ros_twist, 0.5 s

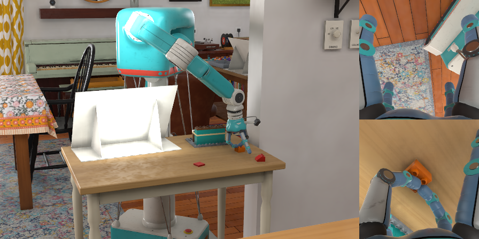R 465 -255 759, 9 9 -99, -69 -71 -13, 0, tips 0 -6 112, 87 0 117, 0 7 111, -80 0 120. L -131 349 475, 7 -3 -100, 97 -22 8, 126, tips 0 73 123, 73 0 123, 0 -73 123, -73 0 123. Base. Camera 941 -2166 1339, -35 91 -23, 93 36 0

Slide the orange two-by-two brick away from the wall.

right_twist: {linear: {x: -0.022, y: -0.058, z: 0.000}, angular: {x: 0.00, y: 0.00, z: 0.00}}
right_gripper: {position: 0.000}
right_thumb: {thumb_x: 0.000, thumb_y: -0.009, thumb_z: 0.002}
right_index: {index_x: 0.008, index_y: 0.000, index_z: -0.006}
right_middle: {middle_x: 0.000, middle_y: 0.010, middle_z: 0.004}
right_ring: {ring_x: -0.015, ring_y: 0.000, ring_z: -0.008}
left_twist: {linear: {x: 0.000, y: 0.000, z: 0.000}, angular: {x: 0.00, y: 0.00, z: 0.00}}
left_gripper: {position: 0.126}
left_thumb: {thumb_x: 0.000, thumb_y: 0.000, thumb_z: 0.000}
left_index: {index_x: 0.000, index_y: 0.000, index_z: 0.000}
left_middle: {middle_x: 0.000, middle_y: 0.000, middle_z: 0.000}
left_ring: {ring_x: 0.000, ring_y: 0.000, ring_z: 0.000}
cmd_vel: {linear: {x: 0.000, y: 0.000}, angular: {z: 0.000}}
